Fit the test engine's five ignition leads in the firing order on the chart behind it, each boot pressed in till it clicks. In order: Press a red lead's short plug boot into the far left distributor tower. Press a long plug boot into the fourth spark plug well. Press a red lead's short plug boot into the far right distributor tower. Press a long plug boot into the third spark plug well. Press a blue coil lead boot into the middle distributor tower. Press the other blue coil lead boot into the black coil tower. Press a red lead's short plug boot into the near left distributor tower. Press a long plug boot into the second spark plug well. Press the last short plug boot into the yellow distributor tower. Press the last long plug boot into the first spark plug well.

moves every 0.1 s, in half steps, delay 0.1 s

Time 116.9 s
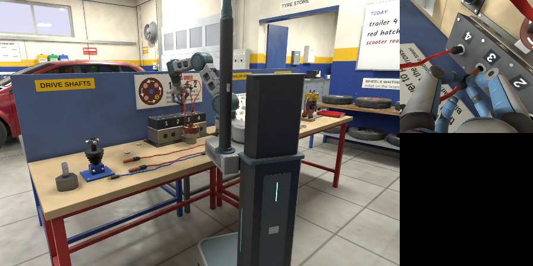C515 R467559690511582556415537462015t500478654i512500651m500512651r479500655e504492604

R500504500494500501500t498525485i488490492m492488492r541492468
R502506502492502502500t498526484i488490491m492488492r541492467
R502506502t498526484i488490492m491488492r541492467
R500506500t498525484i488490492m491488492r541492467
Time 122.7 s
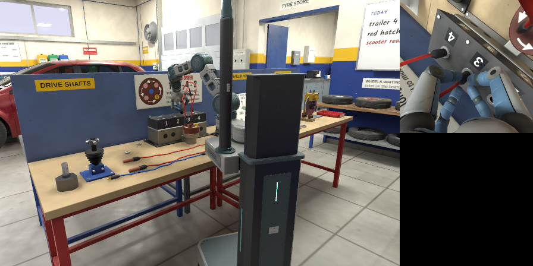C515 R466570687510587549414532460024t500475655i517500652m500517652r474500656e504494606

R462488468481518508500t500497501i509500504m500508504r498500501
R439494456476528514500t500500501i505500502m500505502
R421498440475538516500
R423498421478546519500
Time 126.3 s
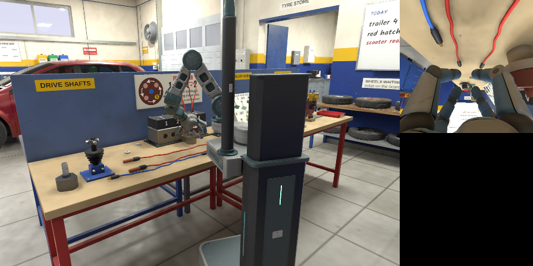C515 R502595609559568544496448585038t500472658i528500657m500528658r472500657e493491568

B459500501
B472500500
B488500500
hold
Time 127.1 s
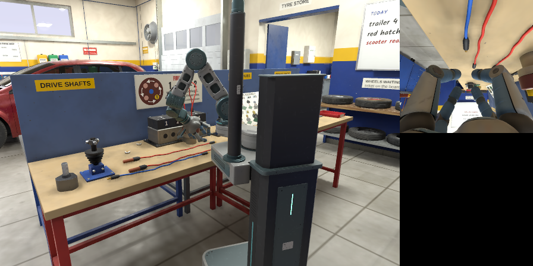C515 R506595594559568545495448585038t500472658i528500657m500528658r472500657e497491551

R495520503500504500500
R493542506500506498500
R497556505500502498500
R503560497500496502500
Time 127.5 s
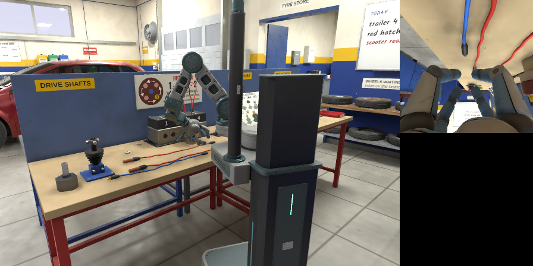C515 R505600595561567543497448585038t500472658i528500657m500528658r472500657e493494552

R507550494
R503536495
R502518498
hold
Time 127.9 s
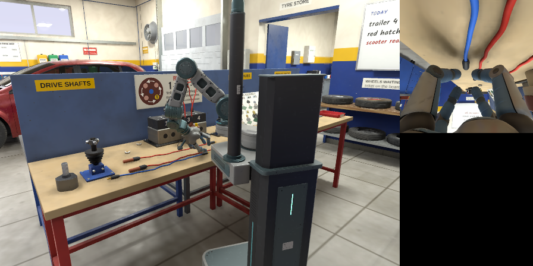C515 R506610594559567544496448585038t500472658i528500657m500528658r472500657e486500552

R500500500
hold
R500502500
R500514500498498500500
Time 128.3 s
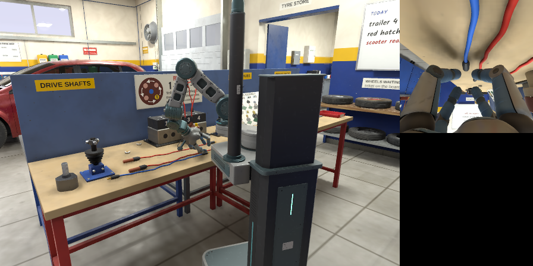C515 R506610594559568544496448585038t500472658i528500657m500528658r472500657e486501552

R500528502
R500530502
R500524500t500506500i495500500m500495500r504500500
R502516500
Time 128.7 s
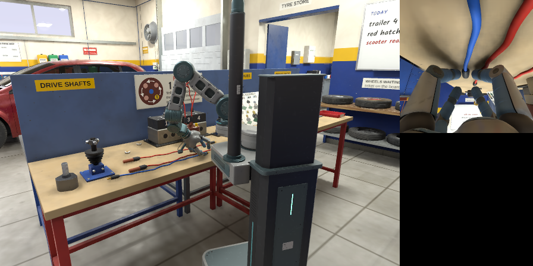C515 R506615594559568544495448585038t500472658i528500657m500528658r472500657e483504553

R500510500t500506500m500495500r504500500
Rt500501500m500495500r504500501
Ri502500501r504500501
Rt500507497i491500497m500490496r509500496
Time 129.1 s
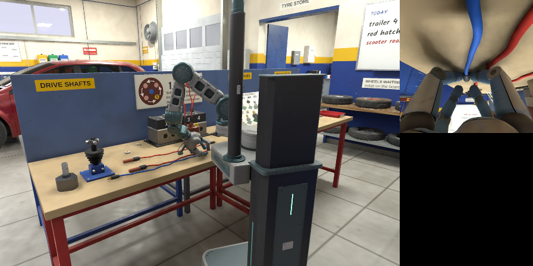C515 R506617594559568544495448585025t500478658i523500657m500522658r477500658e482506553

Rt500520489i472500484m500473483r527500483
Rt500530481i459500470m500461470r538500470
R500502500t500526485i463500475m500473480r527500480
Rt500519490i471500483m500484490r515500490
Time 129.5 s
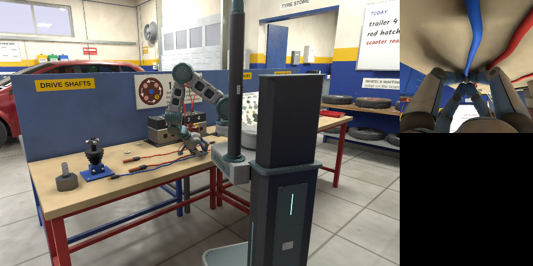C515 R506617594558568544495448586007t500482655i520500656m500508650r491500650e482506553

R500498500t500513494i479500489m500492496r508500496
R500492500r508500496
R502482500i479500489m500492495r508500496
R502470500t500515492i476500487m500489493r511500493
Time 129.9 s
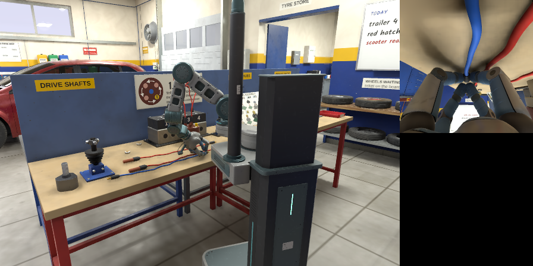C515 R506616594558568544495448586009t500481656i521500656m500509652r490500652e482505553

R500462502t500516492m500488493r512500493
R500456502i475500486m500488492
R500454500
R502470500500500500500
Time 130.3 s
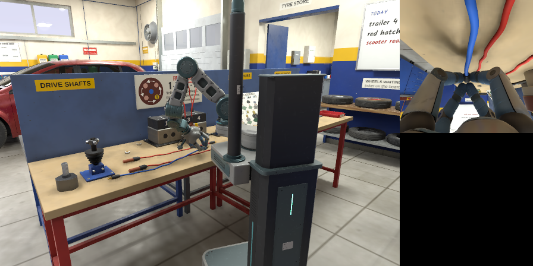C515 R506608594558568544495449586008t500482656i521500656m500509651r490500652e487500552

R502488500
hold
hold
R489494515498508509500
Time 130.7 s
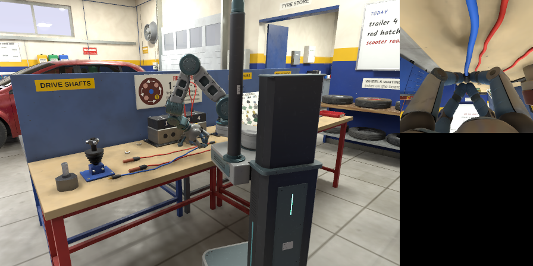C515 R506605594558568544495449586008t500482656i521500656m500509651r490500652e490497552

R478488532495514522500
R471482554491522535500
R467476565489526543500
R471468570488528548500t500518491i473500484m500486491r514500491
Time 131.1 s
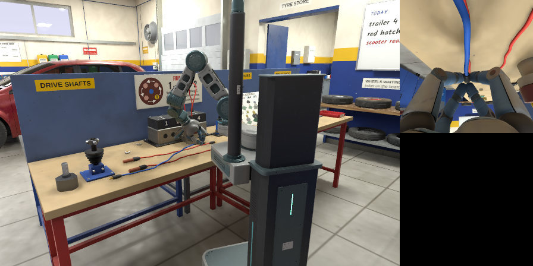C515 R501603601549580534515453587008t500482656i521500656m500509651r490500652e498493559

R476460567489526550500t500517491
R484454563489526552500t500519490i470500482m500483489r517500489
R488450558491526553500t500522486i465500477m500479484r521500484
R492446557491528553500t500526484i461500472m500475480r526500480
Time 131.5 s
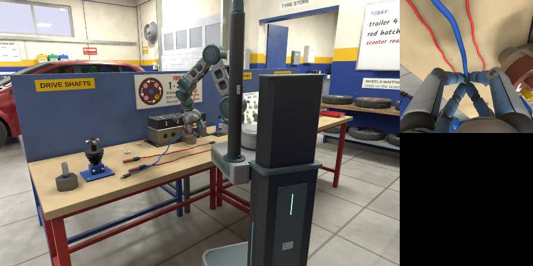C515 R495595615522595520546472584007t500482656i521500656m500508651r490500651e519485569

R494446557491526553500t500528481i457500467m500471476r529500476
R496448556491526553500t500530478i454500461m500468471r532500471
R497450558492526555500t500531477i452500459m500467469r534500469
R497452560492524555500
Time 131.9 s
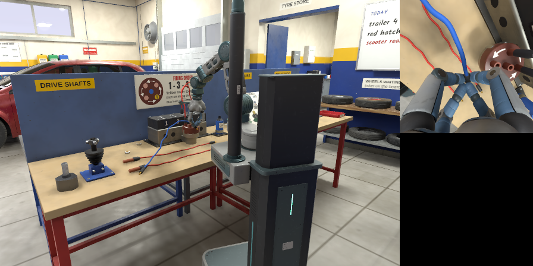C515 R493583627488598514567498574002t500486653i521500656m500507650r491500651e539481571

R496456562492524555500t500528480
R494464565492524555500
R493474567494524555500
R491490561495522552500
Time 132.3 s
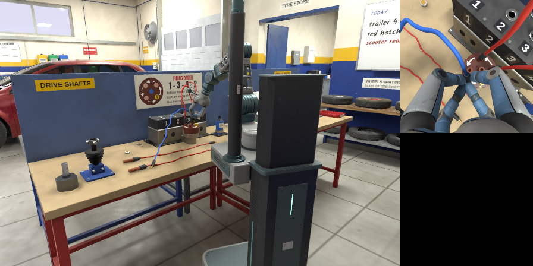C515 R491574640454587515574529560002t500486653i521500657m500507650r491500651e551482576

R491506551496518544500
R491522535496512530500
R492530520498508517500
R495522507
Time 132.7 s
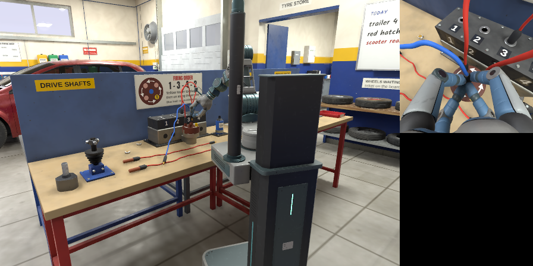C515 R489575650434573519570550551001t500486653i521500657m500507650r491500651e555485588

hold
R500502500500500502500t500524484i456500465m500472476r529500476
Rt500519489i462500474m500478483r523500483
Rt500514492i469500480m500485489r516500489
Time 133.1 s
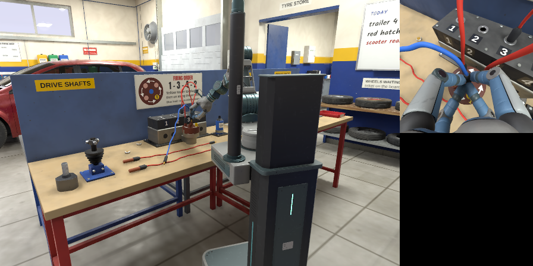C515 R489577651433571520570551550002t500486653i521500657m500507651r491500651e555486591

R500500498t500510495i474500485m500490493r511500493
hold
hold
hold
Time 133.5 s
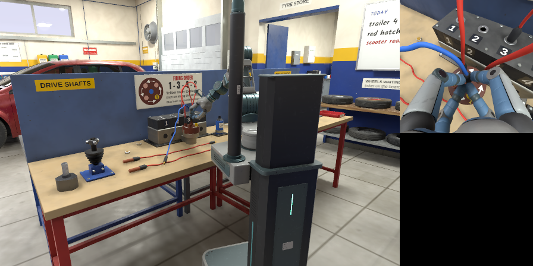C515 R489577651433571520570551550003t500486654i522500657m500508651r490500651e555486591

R500500498495504505500
R499500496492508510500
R502500498490510510500
R501500496492508510500
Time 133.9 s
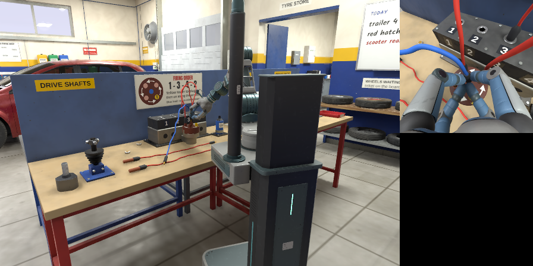C515 R488578651431569520569556546003t500486654i522500657m500508651r490500651e555486591

R500500498495506507500
hold
hold
hold
